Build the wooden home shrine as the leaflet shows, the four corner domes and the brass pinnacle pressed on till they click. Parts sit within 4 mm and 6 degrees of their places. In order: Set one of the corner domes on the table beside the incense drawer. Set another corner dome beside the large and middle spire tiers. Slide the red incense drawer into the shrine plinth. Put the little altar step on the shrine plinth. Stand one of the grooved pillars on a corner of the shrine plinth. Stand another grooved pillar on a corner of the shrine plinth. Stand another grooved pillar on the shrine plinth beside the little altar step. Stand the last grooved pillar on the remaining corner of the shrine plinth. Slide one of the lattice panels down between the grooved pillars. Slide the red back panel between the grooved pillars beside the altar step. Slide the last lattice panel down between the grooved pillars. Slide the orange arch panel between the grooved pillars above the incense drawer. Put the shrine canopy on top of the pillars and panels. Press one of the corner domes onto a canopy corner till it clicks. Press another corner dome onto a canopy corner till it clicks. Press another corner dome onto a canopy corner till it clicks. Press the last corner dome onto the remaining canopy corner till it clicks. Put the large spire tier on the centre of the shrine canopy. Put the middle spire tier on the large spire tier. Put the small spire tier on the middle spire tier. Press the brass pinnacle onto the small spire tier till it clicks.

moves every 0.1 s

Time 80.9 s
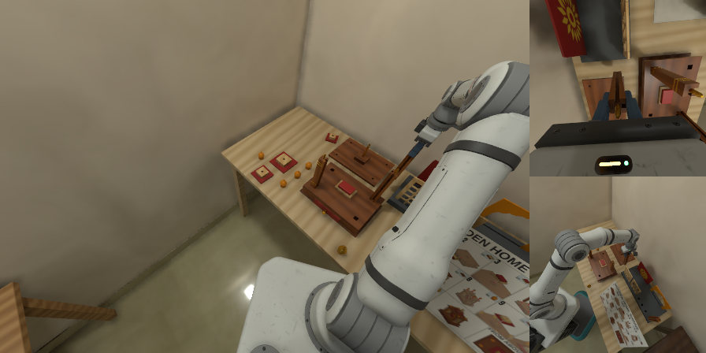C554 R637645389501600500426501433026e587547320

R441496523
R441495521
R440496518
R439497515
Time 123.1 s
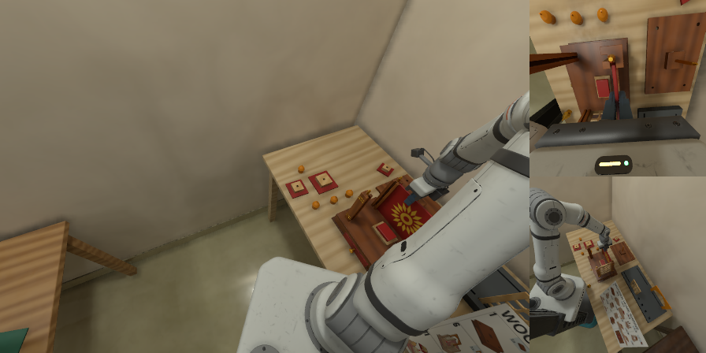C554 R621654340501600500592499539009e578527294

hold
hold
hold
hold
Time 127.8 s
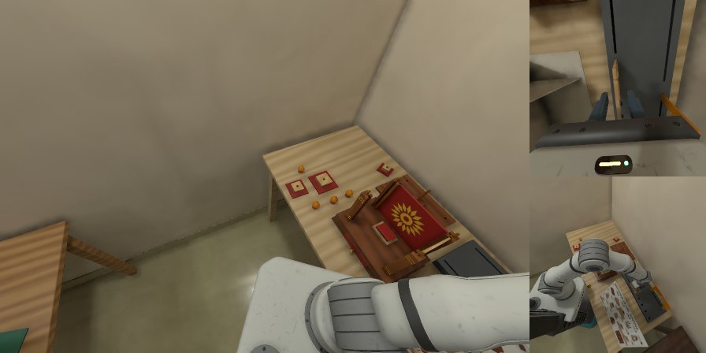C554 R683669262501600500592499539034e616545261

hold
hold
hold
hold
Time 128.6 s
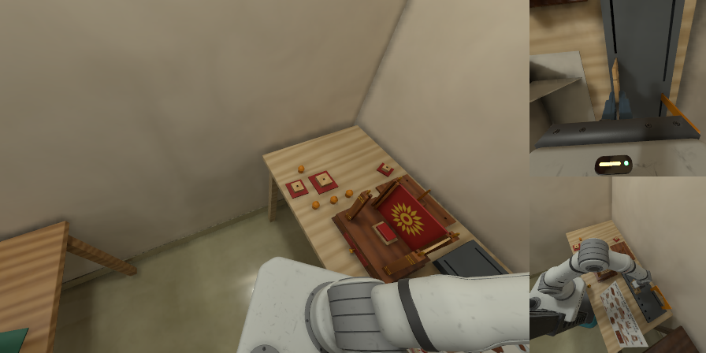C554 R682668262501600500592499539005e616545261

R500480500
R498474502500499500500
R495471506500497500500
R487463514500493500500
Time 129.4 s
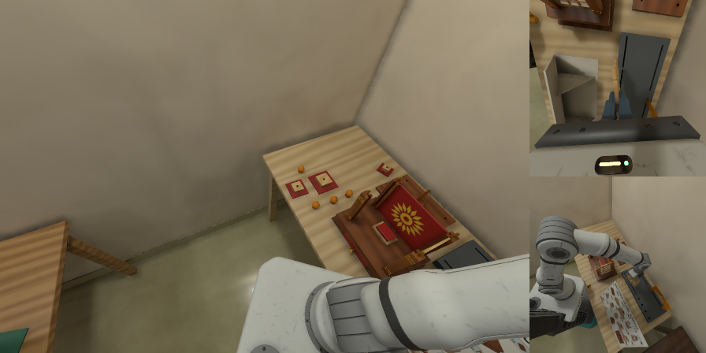C554 R670635274501600499581500559005e594528265

R473448528500486500500
R473448528500486500500
R474449527500486501500
R474449527500486501500
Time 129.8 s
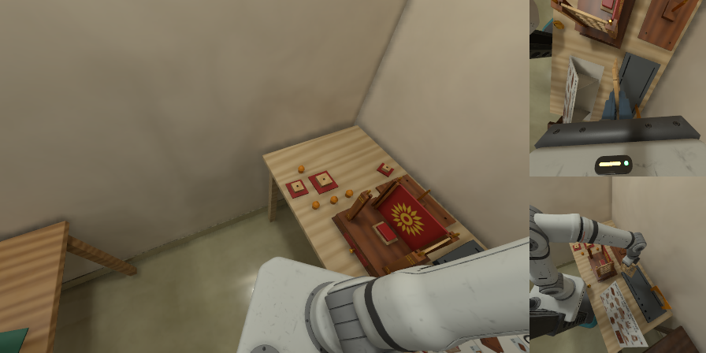C554 R659613286501600499567500574005e576520267

R473451529501485501500
R468459534501482500500
R463471539500480500500
R459485544500478501500
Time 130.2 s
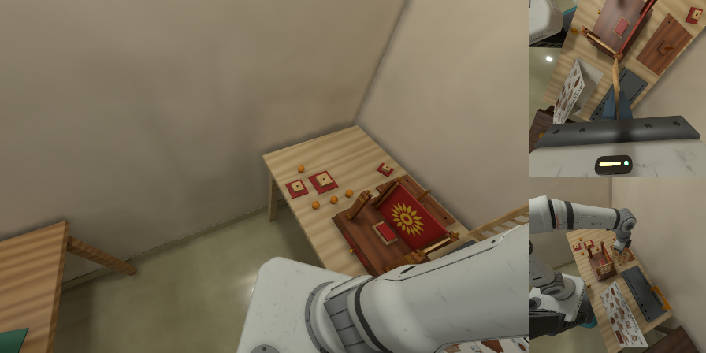C554 R646598299502600499548500588005e562517266

R457495546500477501500
R456500546500476501500
R455501547501476500500
R455502547501476500500
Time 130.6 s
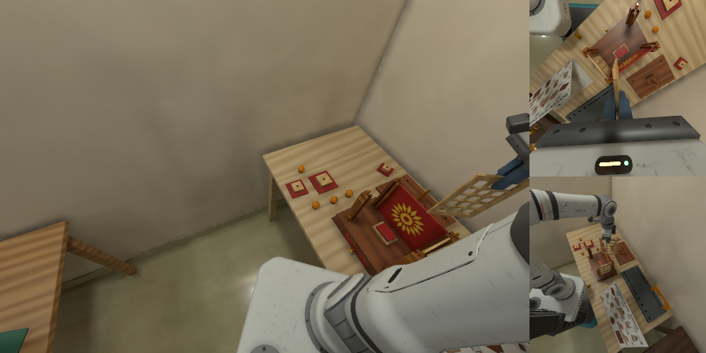C554 R625597321502600500510500599005e554516266

R456502547500476501500
R456502547500476501500
R457502547501476501500
R460502542501478501500
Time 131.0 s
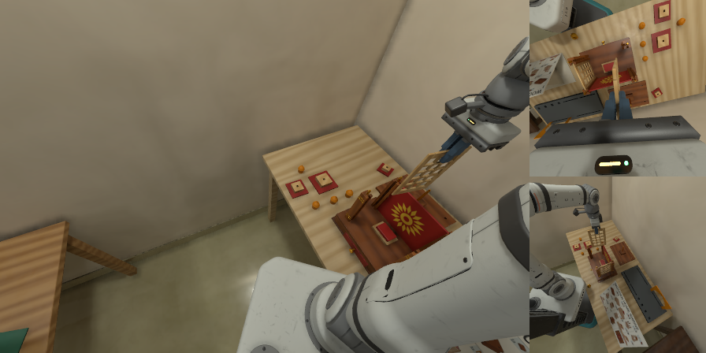C554 R606598341501600500475500597005e552516269

R467504536500482501500
R479509524500489500500
R490512512501494500500
R497508504
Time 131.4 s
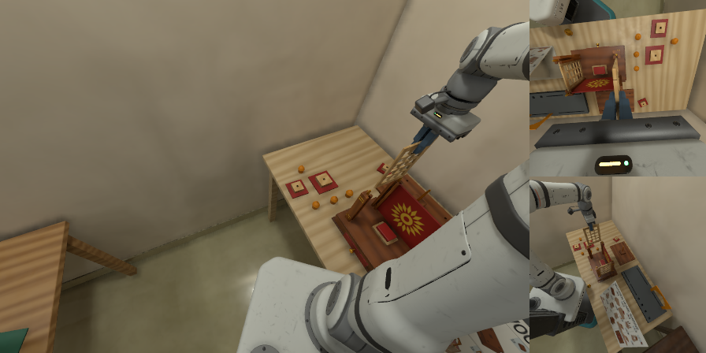C554 R598601349501600500461500592005e553516273

hold
hold
R500500500
hold
R500502499
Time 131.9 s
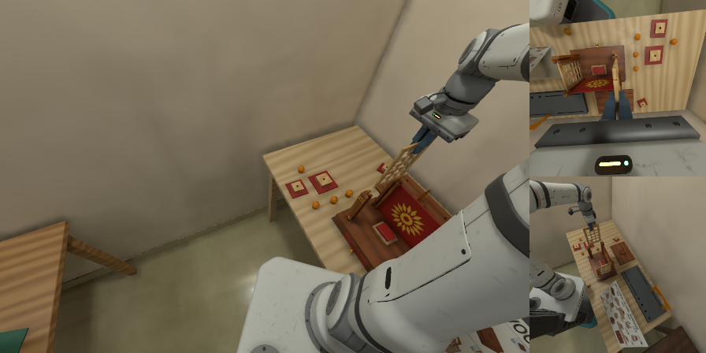C554 R598602350501600501461500592005e553516273

R500505499
R500506500
R500505500
R500505500
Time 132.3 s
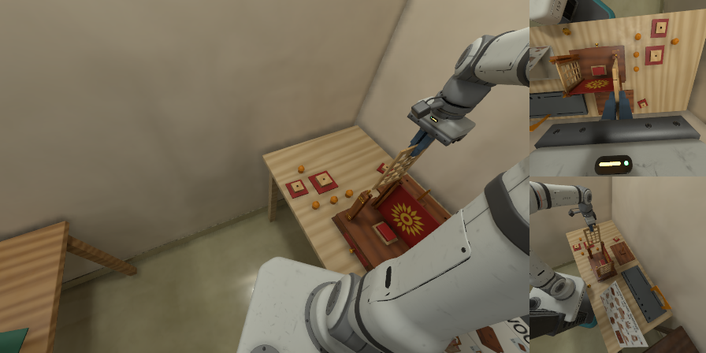C554 R598604349501600500461500592005e553516273

R500505500
R500505500
R500505500
R500505499
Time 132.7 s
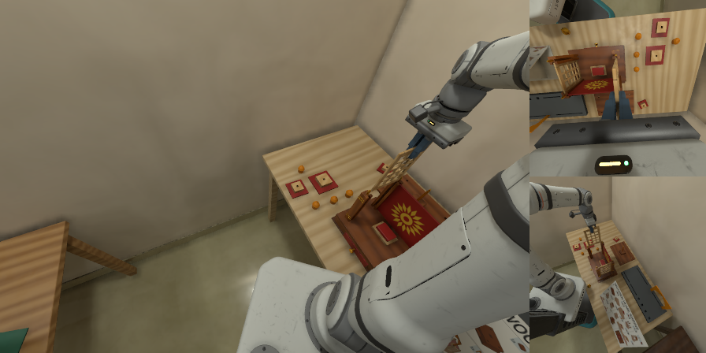C554 R598606350501600500461500592005e553516274

R500505499
R500506500
R500506500
R500505500
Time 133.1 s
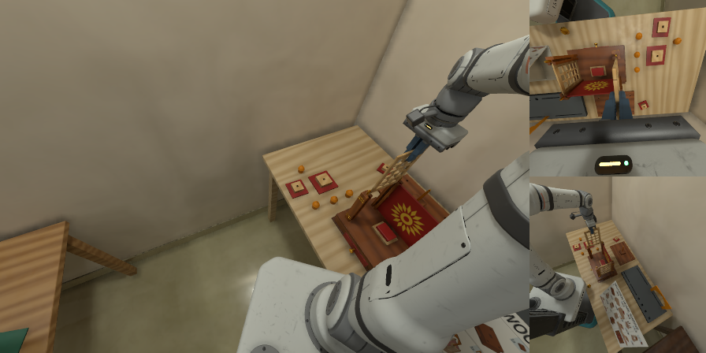C554 R598609349501600500461500592005e554517275

R500505500
R500505500
R500504500
R500502500
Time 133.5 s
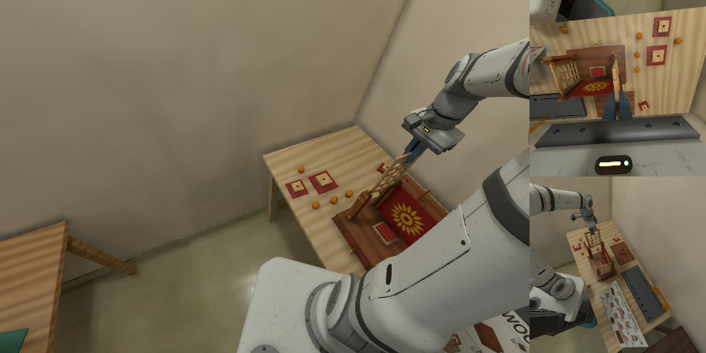C554 R599611350501600501461500592005e554517276

hold
hold
R500510499
R500521499
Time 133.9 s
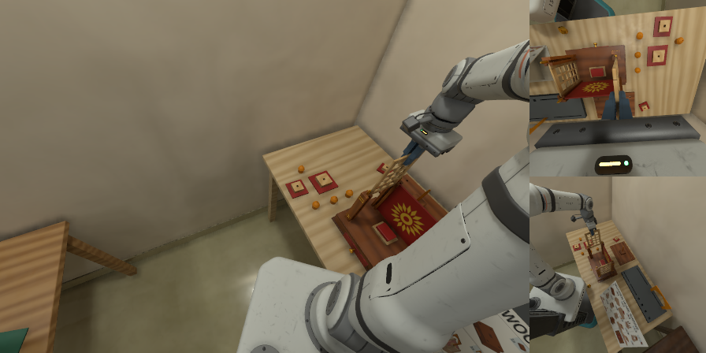C554 R599613349501600500461500592005e555517276

R500534500
R500543501
R500548501
R500549500
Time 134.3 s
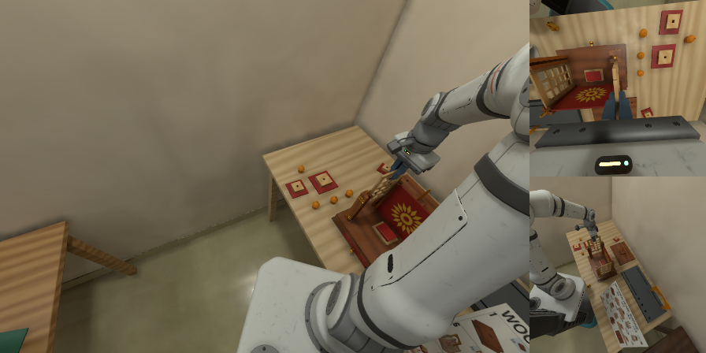C554 R599633350501600500461500592005e559519284

R500548499
R500544499
R500535500
R500526500
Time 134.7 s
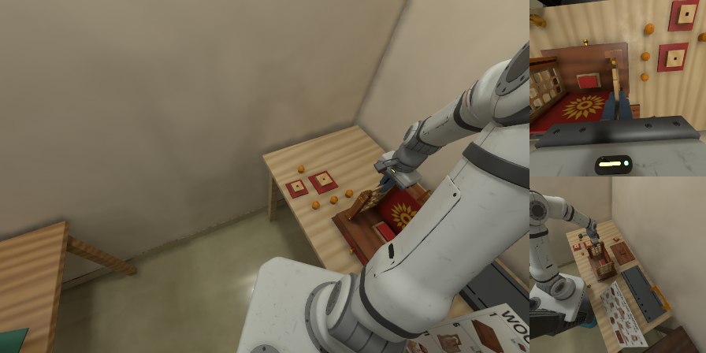C554 R599651350501600500461500592005e565523294

R499517499
R499511499
hold
R500501500
hold
hold
R500500500
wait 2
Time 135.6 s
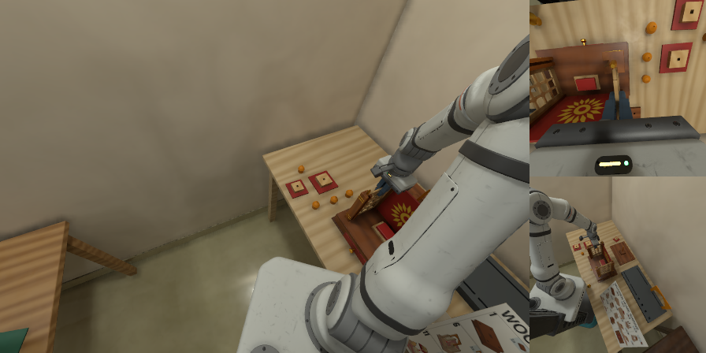C554 R599654350501600501461500592005e567525297

hold
R500500500500500500529
hold
hold
hold
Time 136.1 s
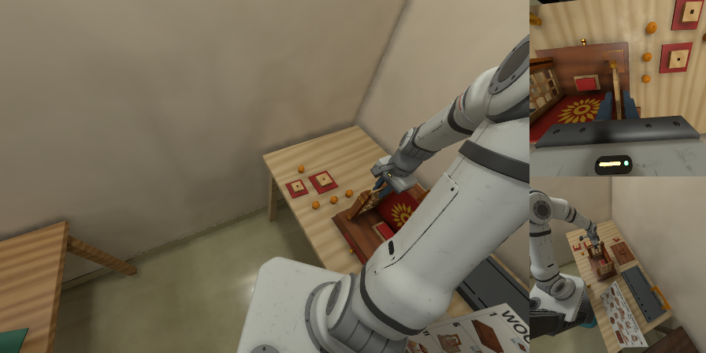C554 R598654350501600501461500592023e567525298

hold
hold
R500495500
R500484500
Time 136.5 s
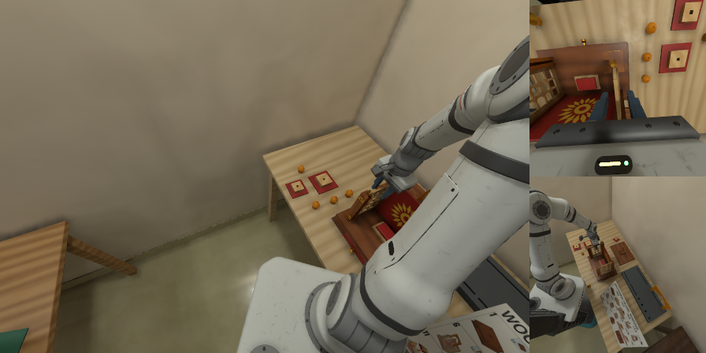C554 R598653350501600500461500592034e567525297

R502475498500501500500
R506473495500502500500
R515475488500505500500
R528479478500510500500
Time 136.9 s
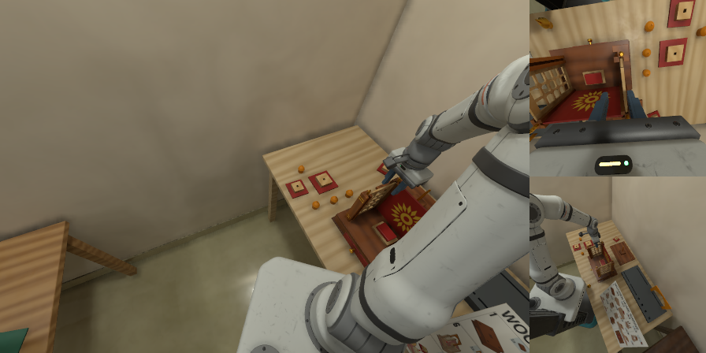C554 R603642346501600501466500594034e564521289

R540483468500514500500
R547486463500516500500
R549489462499517500500
R549490461499517500500
